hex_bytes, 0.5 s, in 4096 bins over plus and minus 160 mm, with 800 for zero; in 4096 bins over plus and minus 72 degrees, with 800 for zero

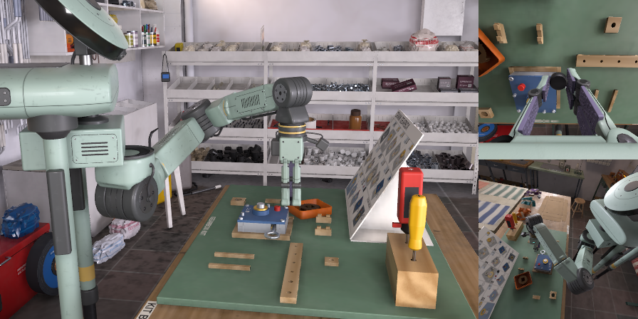R 122 375 1198, 1 100 0, -16 0 -99, 28. Base. Camera 502, 0 23 97, 100 1 0

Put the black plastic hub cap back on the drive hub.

488547860800800800D5D800800800
